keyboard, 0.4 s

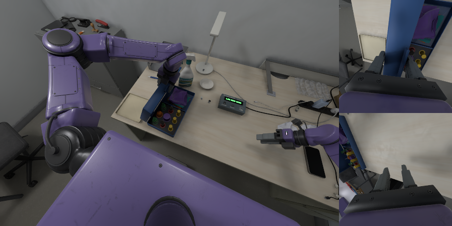R 475 578 155, -53 83 19, 78 56 -28, 34. L -26 480 419, -22 97 11, 86 25 -44, 57. Base. Head 25 62. Camera 698, 0 88 47, 100 0 0

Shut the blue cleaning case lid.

L> d2 f1 s1 x1
